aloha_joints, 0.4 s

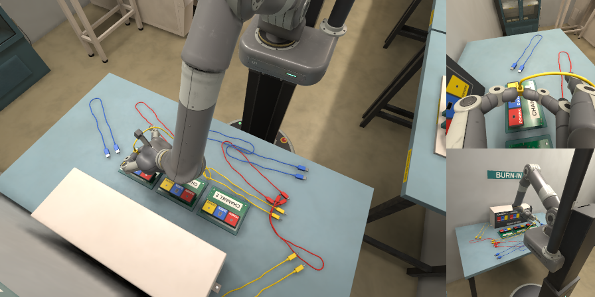R joints 5 53 -1 103 -91 67 -128, 558 -276 131, -9 -81 -58, -97 20 -12, 7, tips 0 -17 157, 30 96 176, 0 13 160, -30 95 176. Torso joints 901. Base. Camera 778 136 839, -44 -20 -87, -43 90 1
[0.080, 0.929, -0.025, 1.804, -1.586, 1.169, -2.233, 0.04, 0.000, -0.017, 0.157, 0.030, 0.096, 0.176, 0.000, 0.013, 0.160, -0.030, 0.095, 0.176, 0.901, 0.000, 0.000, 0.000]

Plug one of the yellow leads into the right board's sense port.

[0.080, 1.038, -0.028, 1.737, -1.631, 1.180, -2.305, 0.00, 0.000, -0.008, 0.153, 0.030, 0.094, 0.176, 0.000, -0.002, 0.152, -0.030, 0.093, 0.176, 0.902, 0.000, 0.000, 0.000]
